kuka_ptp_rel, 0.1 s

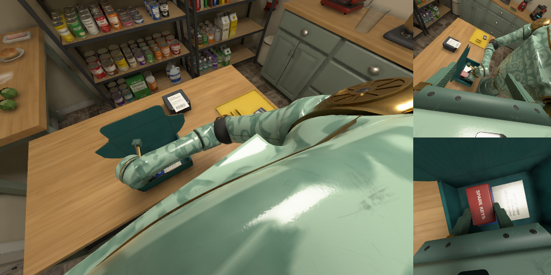R joints 42 3 -83 95 56 -119 -50, 366 45 63, 41 -5 -91, -11 -99 1, 51. L joints 69 61 -26 115 -83 106 -52, 345 200 522, -2 -81 -59, -99 -8 13, 110. Torso joints 454. Base. Camera 85 -39 623, 39 -29 -88, -59 -80 0

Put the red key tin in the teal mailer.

R: PTP_REL {A1 -0.16, A2 -0.02, A3 -0.70, A4 -1.20, A5 -1.21, A6 1.95, A7 -0.67}
R: GRIP(40.3)
